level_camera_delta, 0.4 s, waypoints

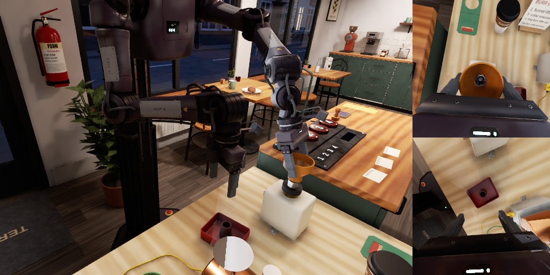R 60 388 525, 0 100 0, 48 0 -88, 80. L 289 376 598, 30 92 -26, -66 0 -75, 84. Base. Camera 595, 2 44 90, 100 -5 0

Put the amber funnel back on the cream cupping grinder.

R500500500500501501500 L499509500501500501495 B500500500
